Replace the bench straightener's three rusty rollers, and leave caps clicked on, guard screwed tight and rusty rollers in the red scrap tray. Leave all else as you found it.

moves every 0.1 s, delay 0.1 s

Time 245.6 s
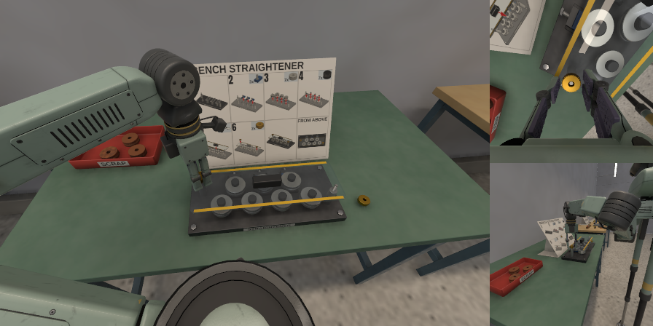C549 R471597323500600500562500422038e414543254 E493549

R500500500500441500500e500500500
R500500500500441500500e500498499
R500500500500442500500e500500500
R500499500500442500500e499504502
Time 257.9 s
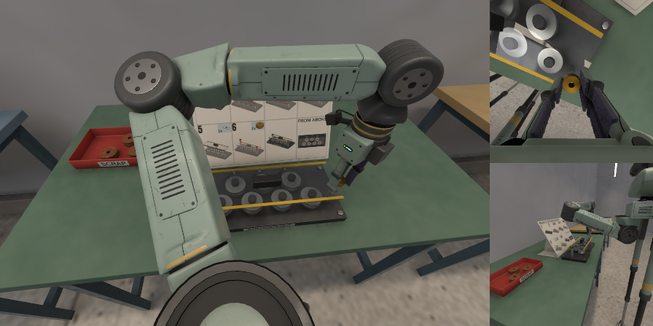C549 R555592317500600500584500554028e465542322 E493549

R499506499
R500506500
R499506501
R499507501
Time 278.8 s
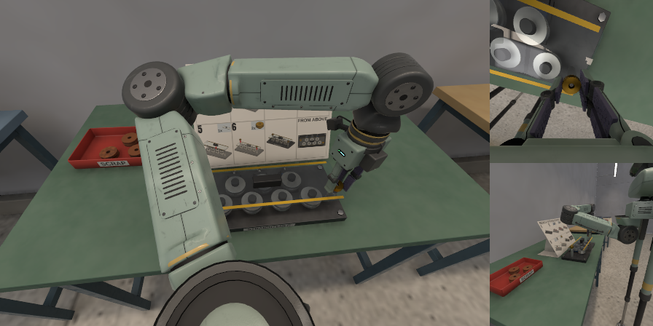C549 R555597317500600500595500530028e465546324 E493549

R499500500500558500500e501510504
R499500500500560500500e500503501
R499500500500560500500e499498499
R499500500500559500500e500501500
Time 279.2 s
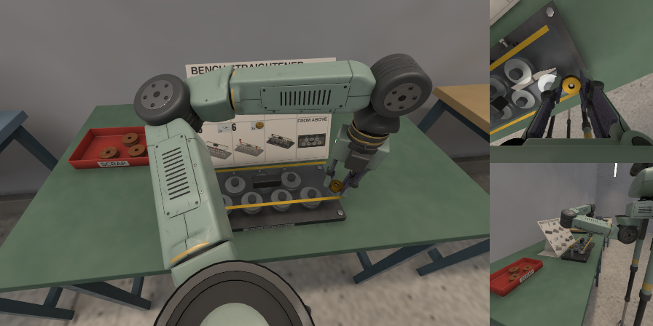C549 R555597317500600500587500450028e466552327 E493549

R498500500500559500500e499499499
R498500500500559500500e500502500
R498500500500559501500e499500500
R498500500500559501500e499496499
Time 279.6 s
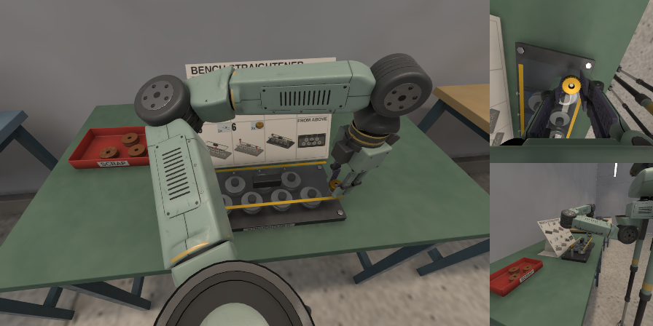C549 R555597317501600500521500402028e466552327 E493549

R498500500500559501500e499497499
R498500501500559501500e499497499
R498500501500559501500e500500500
R498500501500560501500e500499500
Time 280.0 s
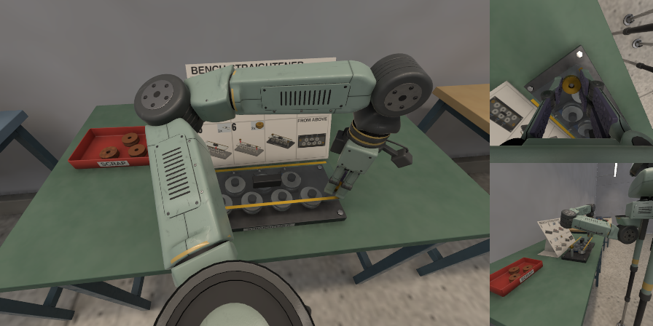C549 R555597317500600500434500425028e467552327 E493549

R498500501501560501500e499500500
R498500501501560500500e499498499
R498500502500559500500e500501500
R498500502500558500500e499499499
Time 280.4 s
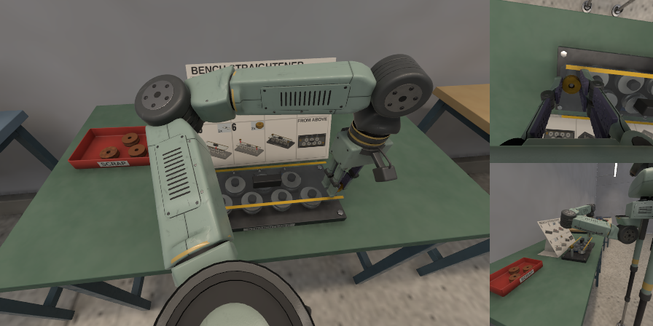C549 R555597317500600500401500489028e467553327 E493549

R499500502501558500500e500501500
R499500502501558500500e499498499
R499500502501559500500e500501500
R499501502500558500500
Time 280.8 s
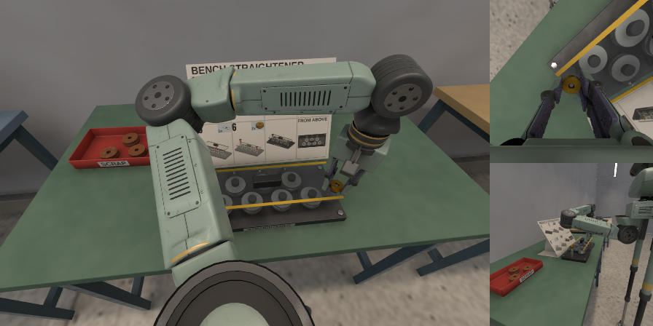C549 R555597317500600500425500566028e467553327 E493549

R499501502500556500500
R500500502500536500500
R500500501
R500500501500502500500
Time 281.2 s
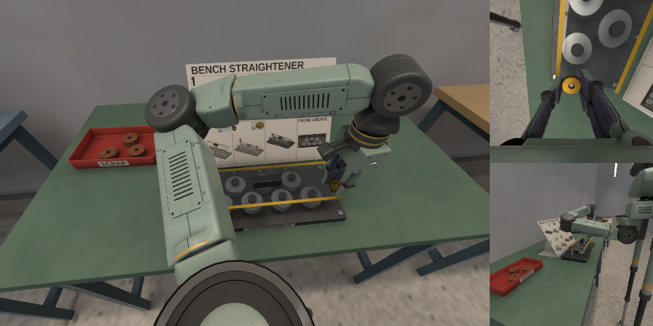C549 R555597317500600500478500598028e468558329 E493549

hold
hold
R500500501500499500510
R500500501500495500500
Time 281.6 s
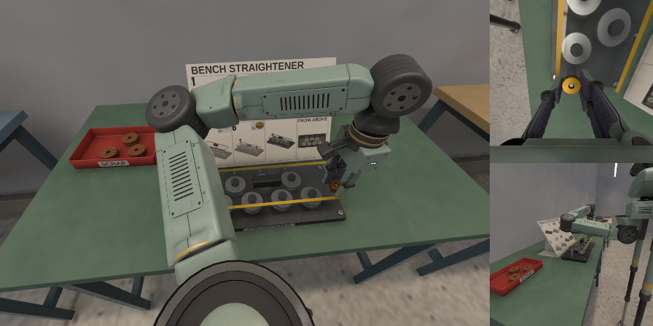C549 R555597317500600500479500598028e468558329 E493549

R500500501500475500500
R500500500500455500500
R500500500501444500500e493475491
R500500500501443500500
